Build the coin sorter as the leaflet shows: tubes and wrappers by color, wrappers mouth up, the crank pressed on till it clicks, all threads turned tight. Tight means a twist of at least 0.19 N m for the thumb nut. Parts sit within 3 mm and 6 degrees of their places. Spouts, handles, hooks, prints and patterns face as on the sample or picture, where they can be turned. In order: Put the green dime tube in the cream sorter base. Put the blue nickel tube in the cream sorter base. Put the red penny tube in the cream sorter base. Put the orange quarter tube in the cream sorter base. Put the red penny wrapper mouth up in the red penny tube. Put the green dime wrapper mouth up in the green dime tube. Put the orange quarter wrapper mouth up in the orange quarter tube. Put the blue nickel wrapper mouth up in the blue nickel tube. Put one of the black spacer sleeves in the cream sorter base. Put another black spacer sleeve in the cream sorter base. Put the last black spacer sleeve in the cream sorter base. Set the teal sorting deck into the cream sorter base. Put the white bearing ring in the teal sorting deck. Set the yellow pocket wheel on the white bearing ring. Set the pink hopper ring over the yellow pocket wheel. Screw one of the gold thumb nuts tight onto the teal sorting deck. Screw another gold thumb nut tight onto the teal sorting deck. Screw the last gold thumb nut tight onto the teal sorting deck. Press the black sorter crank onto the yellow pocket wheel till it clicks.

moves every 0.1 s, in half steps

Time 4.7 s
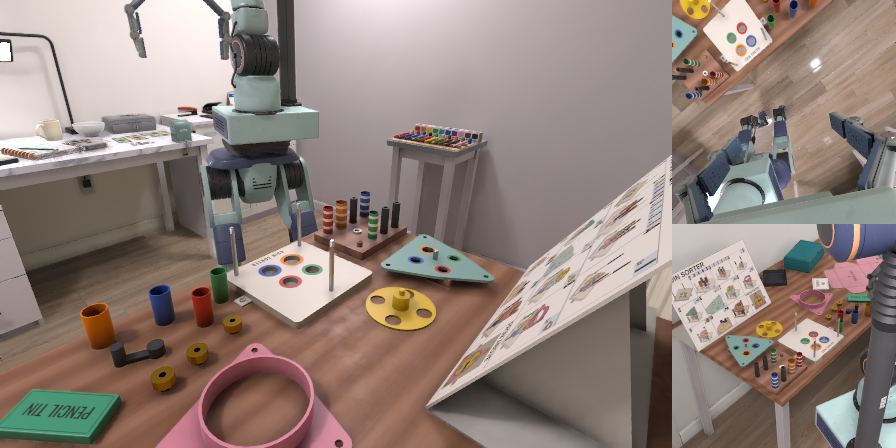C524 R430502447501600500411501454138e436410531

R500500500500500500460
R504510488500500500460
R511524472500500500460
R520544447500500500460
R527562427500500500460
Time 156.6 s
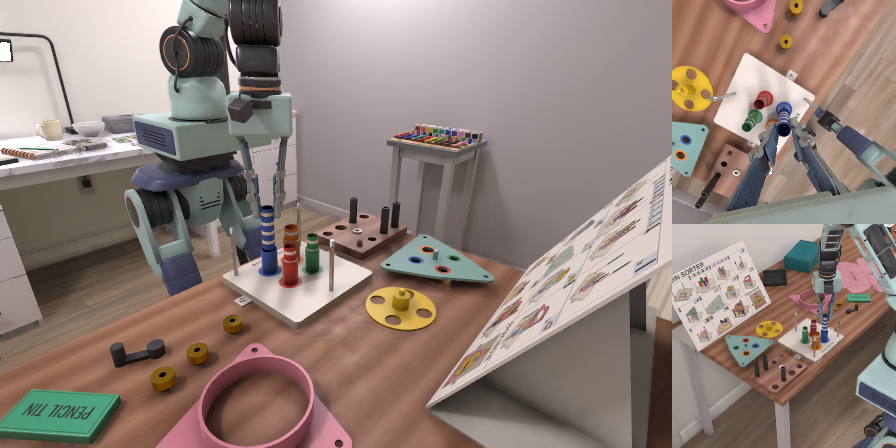C524 R475559399500600500401500489022e467427459

R500506500500470500500
R498506498500468500500
R500506498500468500500
R500504500500468500500
R500504502502468500500
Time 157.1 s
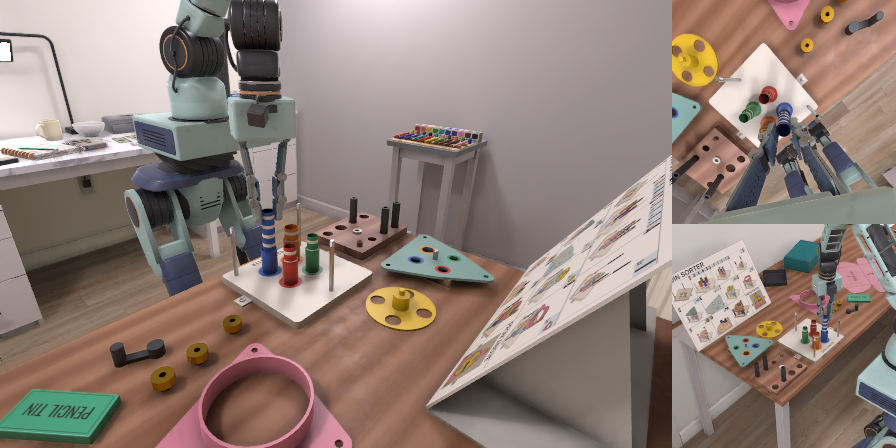C524 R475560398500600500409500459022e465426457

R500504502502468500500
R502504500500468500500
R500504500500470500500
R500504500500470500500
R500504500500468500500e496500496
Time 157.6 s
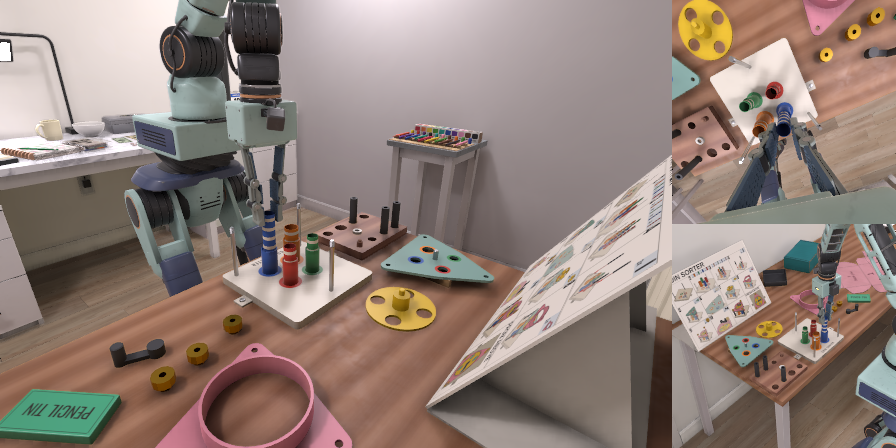C524 R475562398500600500424500435022e463426454

R500502500500476500500
R500502500500488500500
hold
R500500500
hold
R500508500
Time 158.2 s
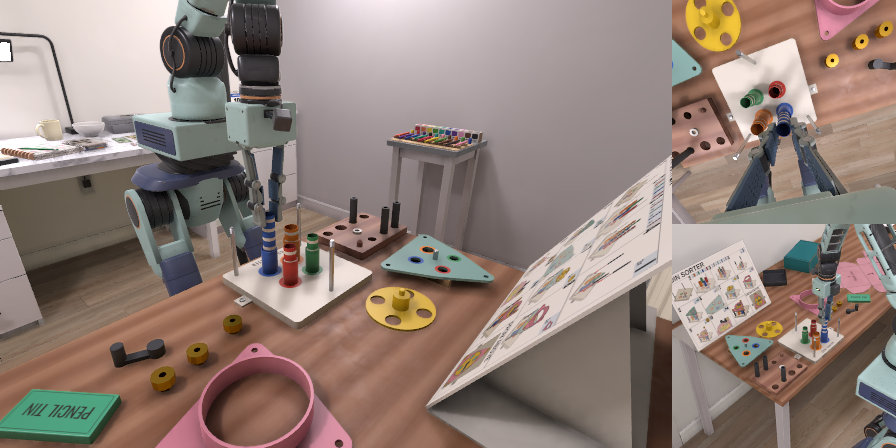C524 R475562398500600500430500428022e462426454

R500522500
R500536500
R498544500
R500540502
R498530502
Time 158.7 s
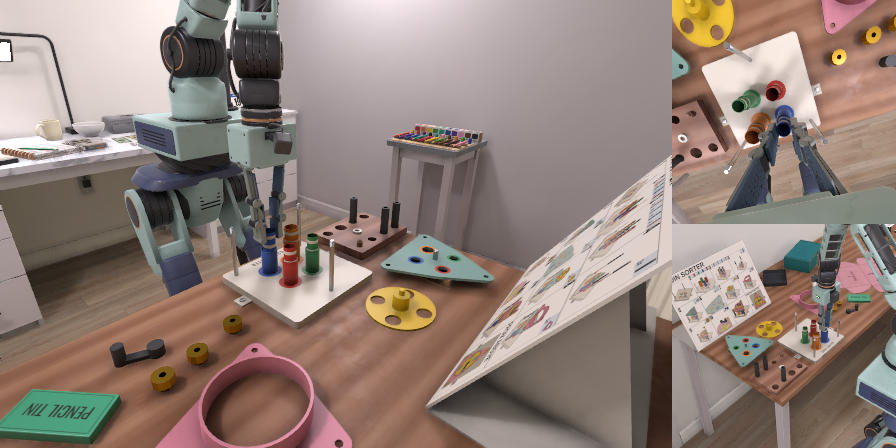C524 R475571398500600500430500428022e466430449

R500516500
hold
hold
R500502500500500500510
hold
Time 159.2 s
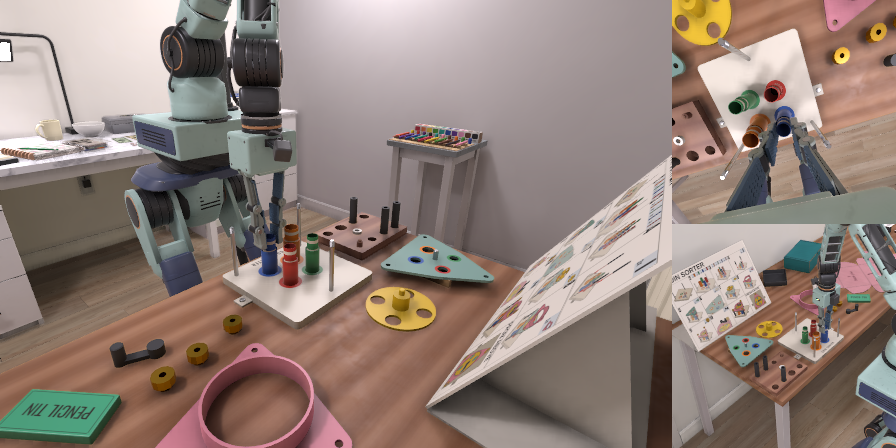C524 R475573398500600500430500428023e466431447

hold
hold
R500494500
R502474500
R504454504
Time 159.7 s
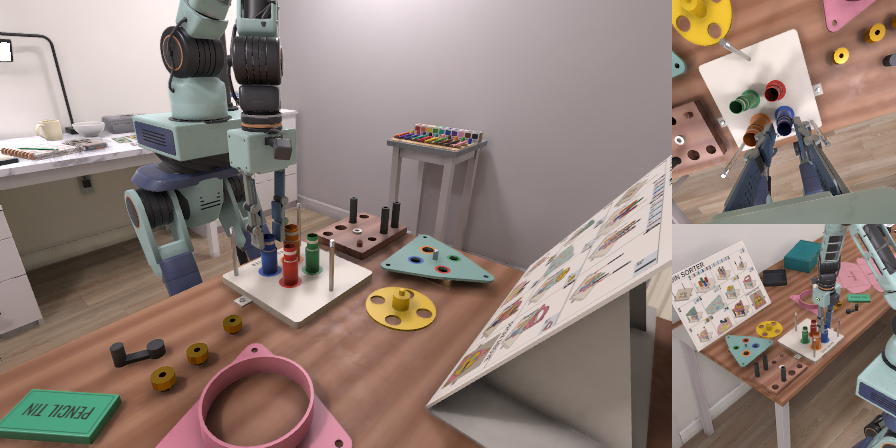C524 R475571398500600500430500428032e465430449

R521438527
R542436554
R559456576
R566482591500502500500e507484568
R574496597
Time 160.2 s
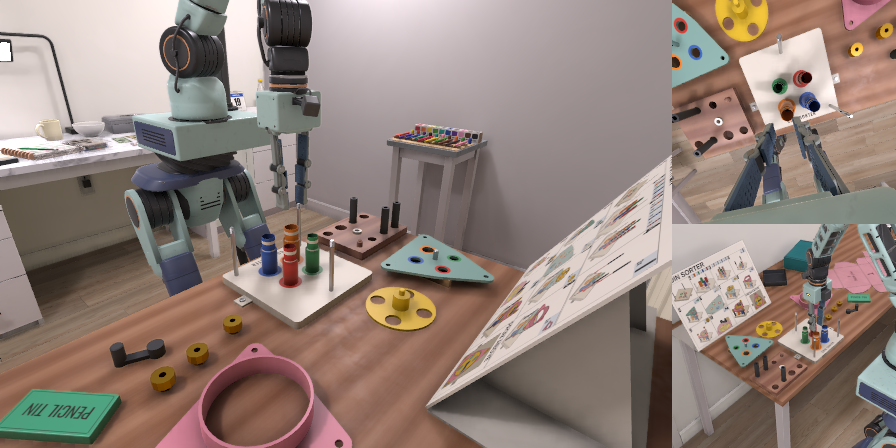C524 R486558414501600500430500429032e462422466

R574500597
R574500597502502500500
R574500599
R572500597
R570504595
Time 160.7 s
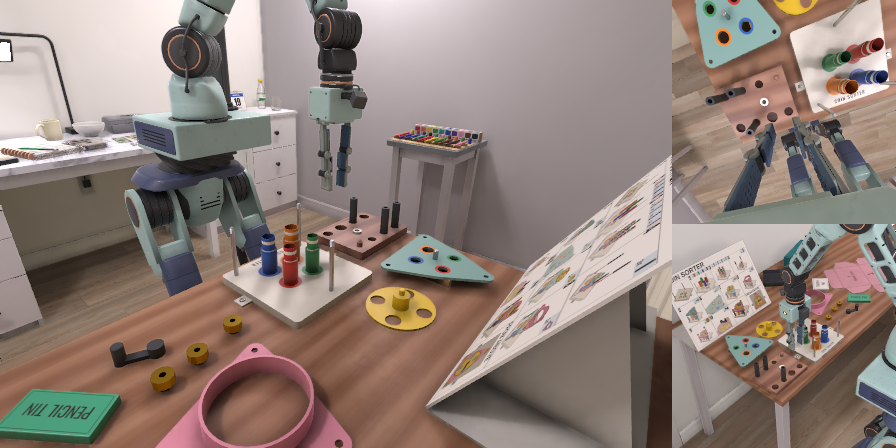C524 R505558441500600500429500430032e466422481

R561520581
R547534564
R529536535e531522515
R509528512502502498500
R500516502
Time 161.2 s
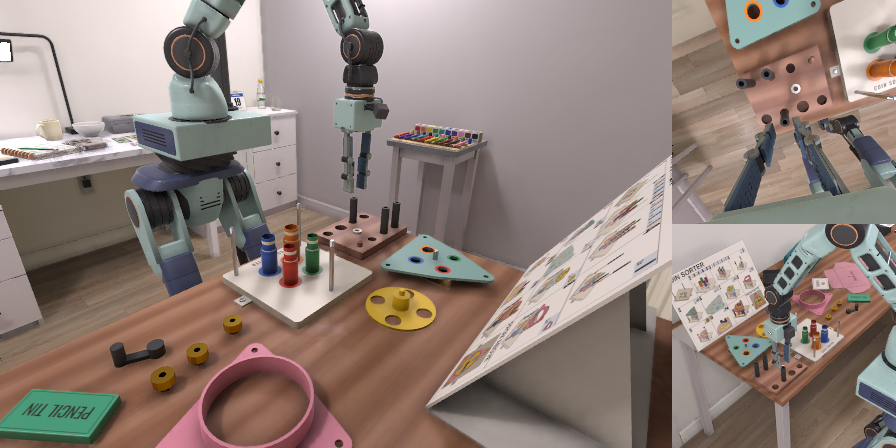C524 R516565455500600500429500430032e473427488

hold
hold
R500500498
R500504498
R498520500
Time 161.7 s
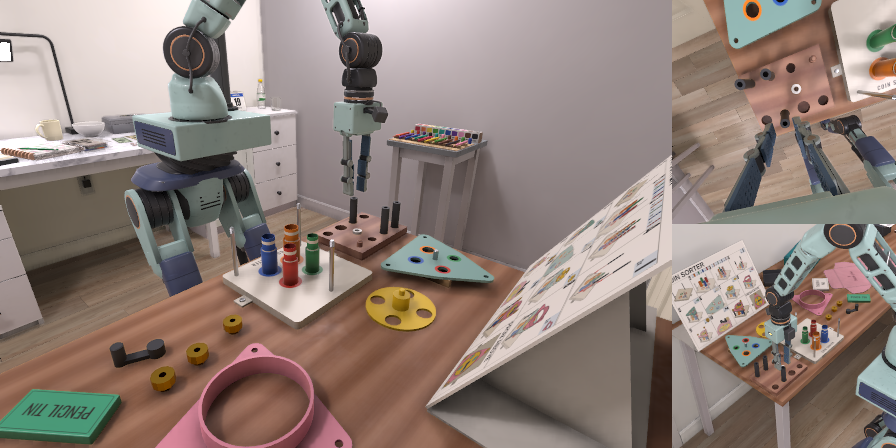C524 R516567455501600501428501430032e474427487

R496538500
R498540498
R500532498
R500516500
hold
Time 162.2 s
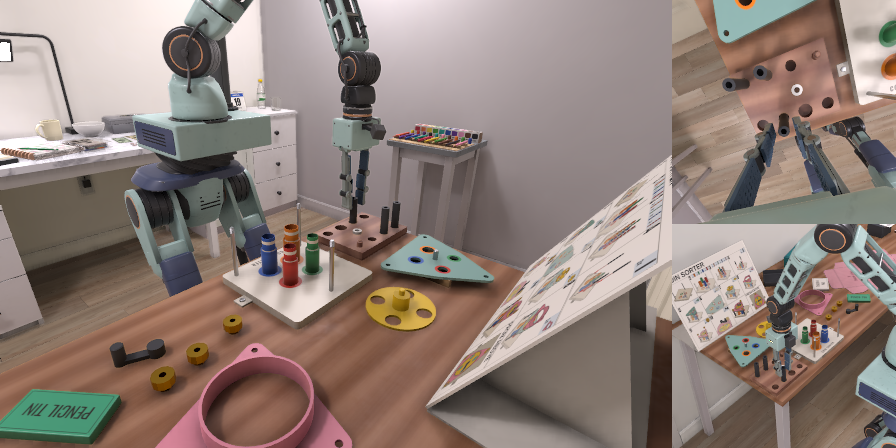C524 R515575455500600501428501430032e479431484

hold
R500500500500500500481
hold
hold
hold
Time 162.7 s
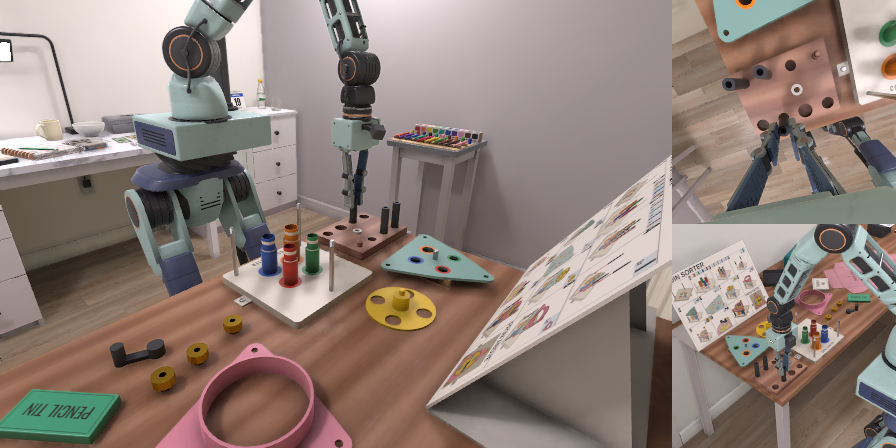C524 R515575455500600501428501430017e479431484

hold
hold
R500500500500500500496
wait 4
R500474500
R496446496
R479422479
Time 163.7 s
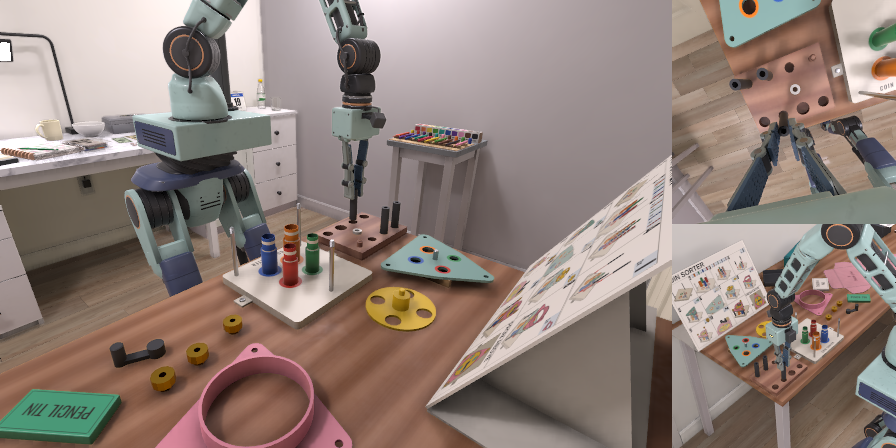C524 R514567454501600501428501430017e475428486

R462412458
R443416438
R427428425
R421436419
R421444419e445478482
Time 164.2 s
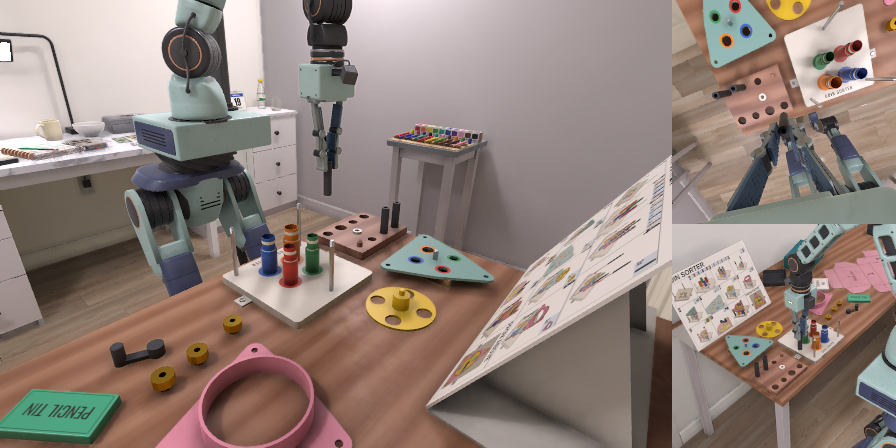C524 R497547436501600501428502430017e455416480

R427464423
R437486433
R460508456
R483522481498500502500
R498520496
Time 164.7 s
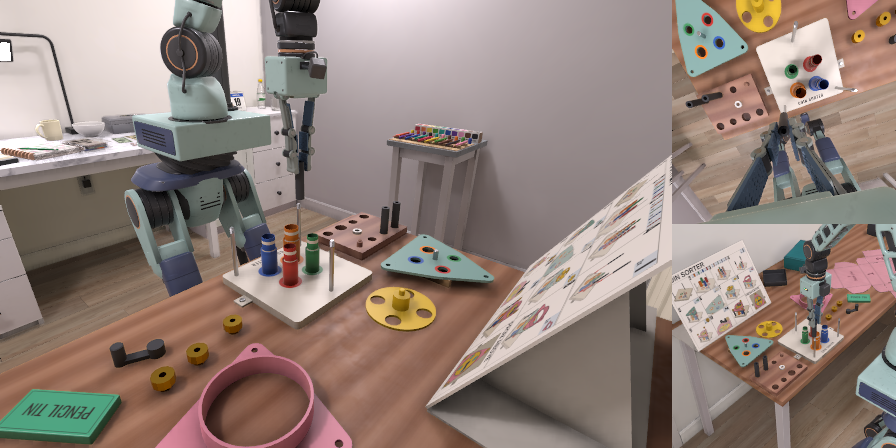C524 R486546424501600501428501430017e451415476

hold
hold
hold
R498502502
R494504502
R494506502
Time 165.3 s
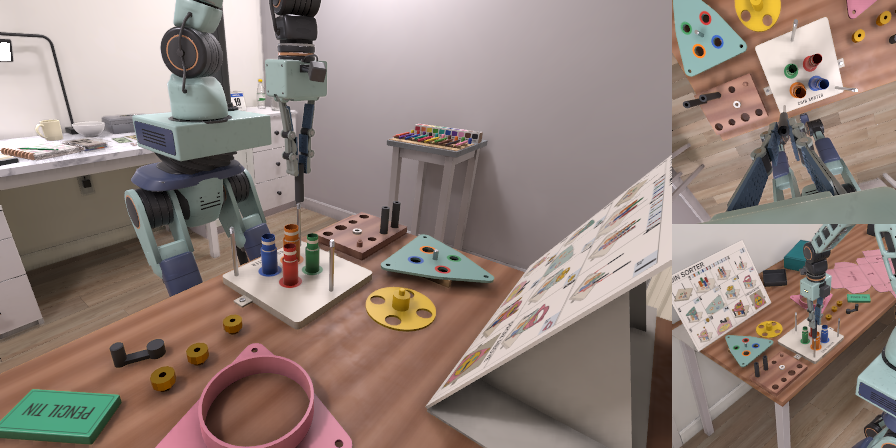C524 R486547424500600501428501430017e452416476

R496508500
R500508500
R502506500
R502506500
R500508498
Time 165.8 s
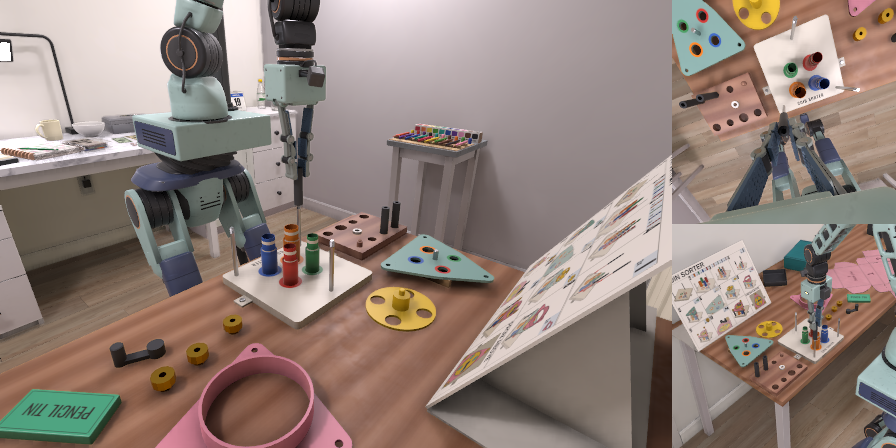C524 R486549424500600501428501430017e453416475

R500508500
R500508500
R500510500
hold
hold
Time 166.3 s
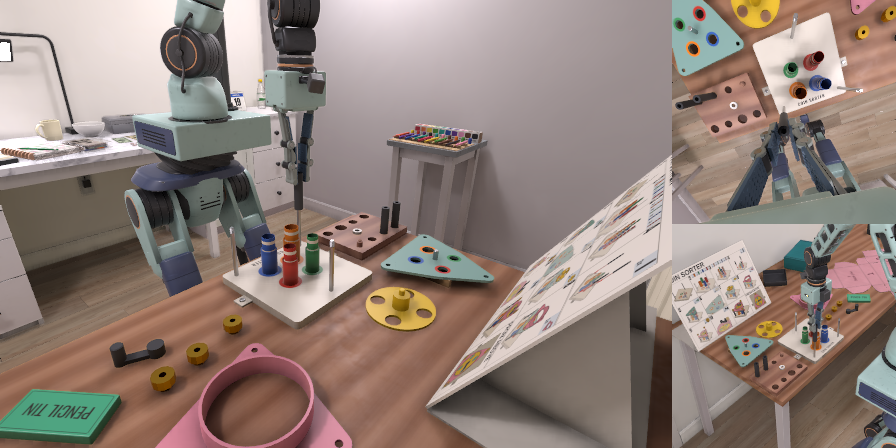C524 R486551424500600501428501430017e455417474

hold
R500518500
R500538500
R500556500
R498562502
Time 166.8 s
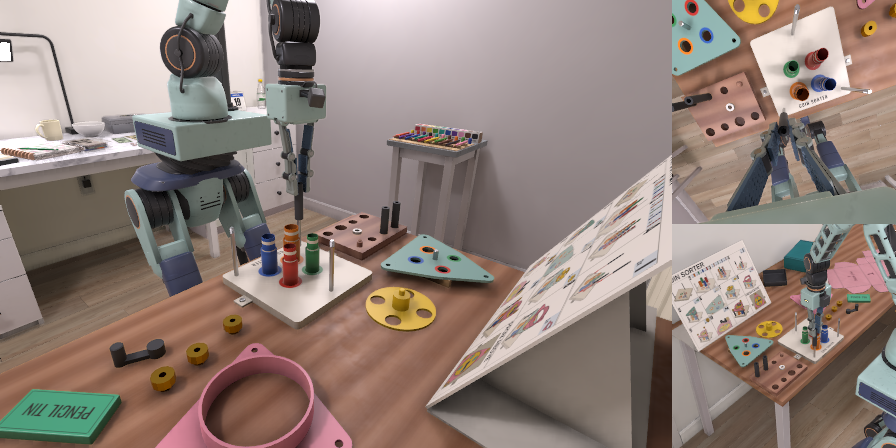C524 R486558424500600501428500430017e460420471

R496564502
R498558500
R498544500
R498530502
hold
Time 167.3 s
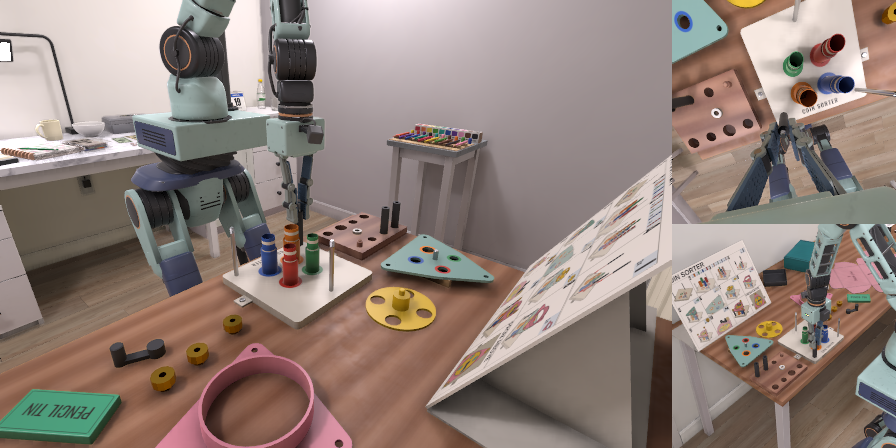C524 R486571424501600500428501430017e468426464

hold
hold
R498500502502500502510
hold
hold
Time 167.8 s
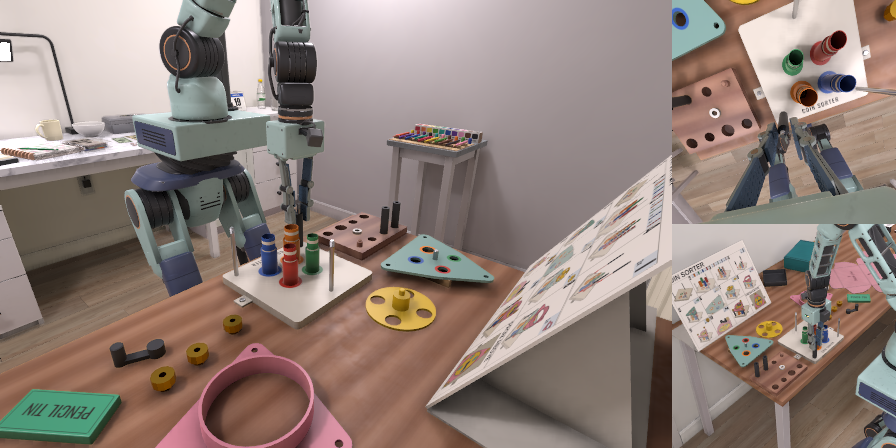C524 R485572424500600501428501430027e469427463

hold
R502488498
R502468498498500498500e485484525
R510442500498504498507
R526420509500510500500
